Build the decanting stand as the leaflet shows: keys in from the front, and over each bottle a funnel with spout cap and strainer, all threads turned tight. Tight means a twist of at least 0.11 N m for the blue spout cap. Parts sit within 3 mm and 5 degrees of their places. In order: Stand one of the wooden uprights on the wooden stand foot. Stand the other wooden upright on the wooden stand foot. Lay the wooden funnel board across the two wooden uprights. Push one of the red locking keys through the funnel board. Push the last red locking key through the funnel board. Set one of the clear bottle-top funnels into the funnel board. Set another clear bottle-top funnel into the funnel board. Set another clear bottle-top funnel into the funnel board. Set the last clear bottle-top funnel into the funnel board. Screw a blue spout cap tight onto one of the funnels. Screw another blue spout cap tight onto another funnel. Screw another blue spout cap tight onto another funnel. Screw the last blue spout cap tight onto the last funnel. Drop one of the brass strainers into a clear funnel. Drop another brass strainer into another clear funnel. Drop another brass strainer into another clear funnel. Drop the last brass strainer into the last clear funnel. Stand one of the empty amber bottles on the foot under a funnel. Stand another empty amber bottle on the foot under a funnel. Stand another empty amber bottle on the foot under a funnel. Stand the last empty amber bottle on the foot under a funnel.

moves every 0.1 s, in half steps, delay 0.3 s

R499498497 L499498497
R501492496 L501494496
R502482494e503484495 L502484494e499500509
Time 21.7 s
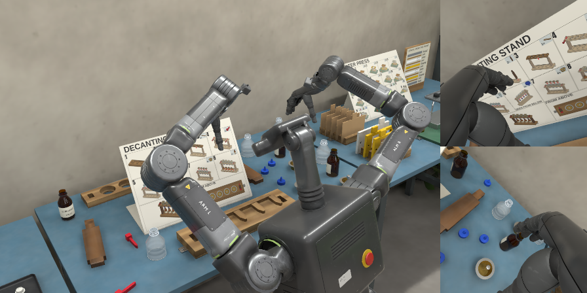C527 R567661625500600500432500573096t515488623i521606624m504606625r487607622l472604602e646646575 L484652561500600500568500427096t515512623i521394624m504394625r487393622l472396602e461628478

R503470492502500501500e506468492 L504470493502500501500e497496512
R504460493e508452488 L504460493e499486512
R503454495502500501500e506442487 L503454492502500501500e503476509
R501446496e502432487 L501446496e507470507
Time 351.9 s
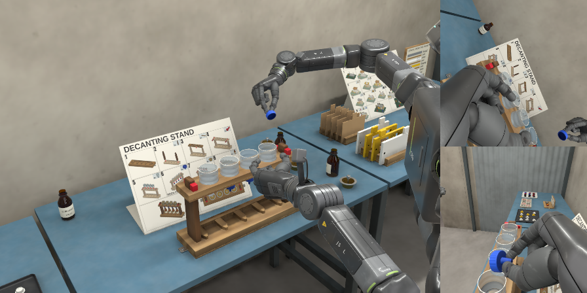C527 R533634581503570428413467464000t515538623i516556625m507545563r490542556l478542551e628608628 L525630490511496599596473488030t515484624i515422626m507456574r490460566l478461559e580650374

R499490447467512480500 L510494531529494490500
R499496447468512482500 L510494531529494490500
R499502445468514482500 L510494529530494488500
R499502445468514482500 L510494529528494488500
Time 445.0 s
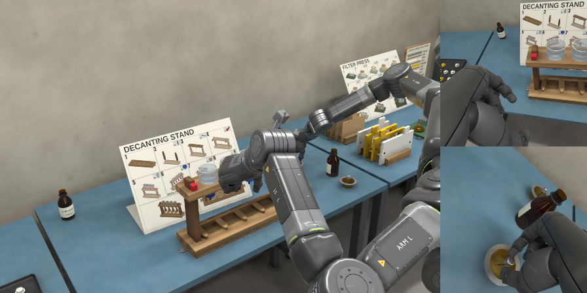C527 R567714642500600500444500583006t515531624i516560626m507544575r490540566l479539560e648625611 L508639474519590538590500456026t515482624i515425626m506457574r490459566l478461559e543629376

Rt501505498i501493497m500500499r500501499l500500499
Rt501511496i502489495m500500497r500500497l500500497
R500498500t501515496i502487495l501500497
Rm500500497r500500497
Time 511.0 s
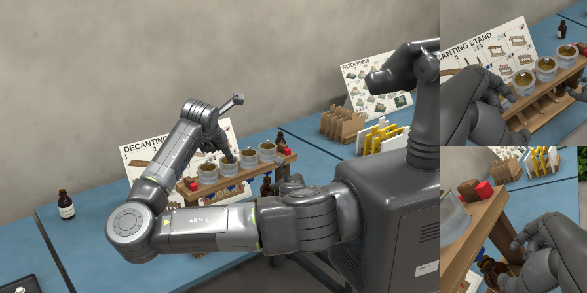C527 R541689555452550572583499556022t515521624i516573625m506544574r490541565l479539558e618674509 L499639514540590514532500405026t515482624i515425626m506457574r490459566l478461559e455630421

R498490493499482466500
R492492497497480465500
R493494496497480465500
R493492496499480466500
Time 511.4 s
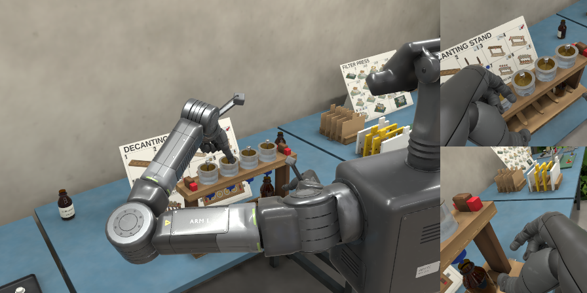C527 R548685548454559567575485565022t515521624i516573625m506544574r490540566l479539560e626680506 L499639514540590514532500405026t515482624i515425626m506457574r490459566l478461559e455630421

R493492496499480466500
R493492496499480466500e494472523
R493492496497480465500e494470523
R495492496499480466500e495472521
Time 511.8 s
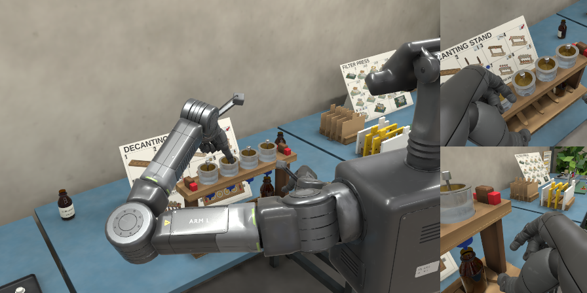C527 R546684547462570560559469574022t515521624i516573625m506544574r490540566l478539560e625676510 L499639514540590514532500405026t515482624i515425626m506457574r490459566l478461559e455630421

R498492495499480466500e496474518
R499492496500482464500e496474518
R499490496500482464500e494472517
R501492496501482466500e496474518
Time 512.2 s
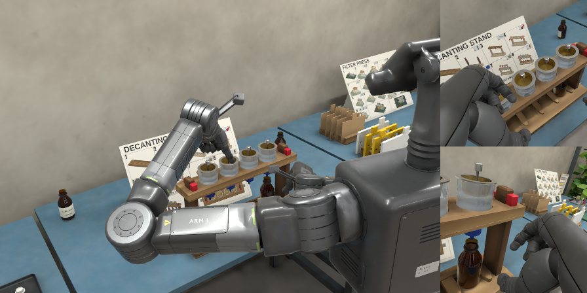C527 R545684546472579555538457582022t515521624i516573625m506544574r490540566l479539560e625670515 L499639514540590514532500405026t515482624i515425626m506457574r490459566l478461559e455630421

R501492496501480466500
R503492497501482466500
R503490497502482465500
R503492497502482465500
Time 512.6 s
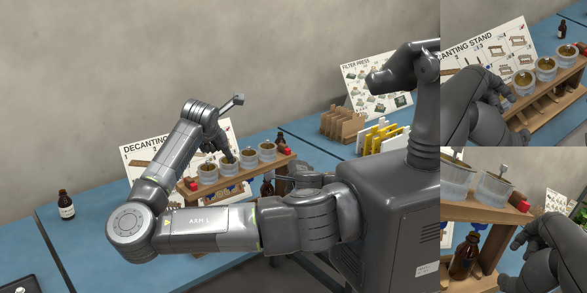C527 R545682546486584552516450585022t515521624i516573625m506544574r490540566l479539560e624665518 L499639514540590514532500405026t515482624i515425626m506457574r490459566l478461559e455630421

R503490497502482465500
R505490498502482465500e495466515
R505490498502482465500
R505490498502482465500
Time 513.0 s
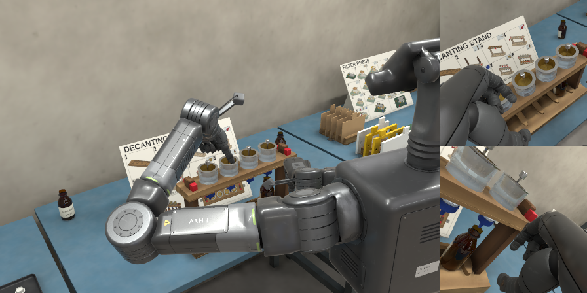C527 R545681545501585552491448585022t515521624i516573625m506544574r490540566l479539560e623660521 L499639514540590514532500405026t515482624i515425626m506457574r490459566l478461559e455630421

R507490498502482465500
R507488498502482465500
R509486499503484465500
R509486499503484465500e494460513
